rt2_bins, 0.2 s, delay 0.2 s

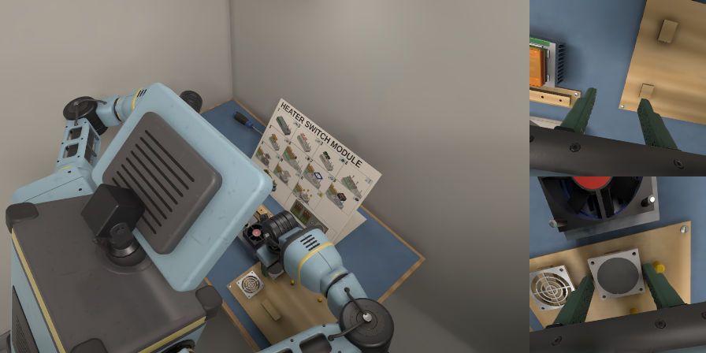R 435 -62 21, 0 1 -100, 100 0 0, 65. L 445 354 127, 1 -1 -100, 2 100 -1, 55. Base. Camera 90 -377 973, 43 48 -76, 77 -64 4

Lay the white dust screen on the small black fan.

0 128 128 129 128 128 128 197 128 128 128 128 128 128 127 128 128 128
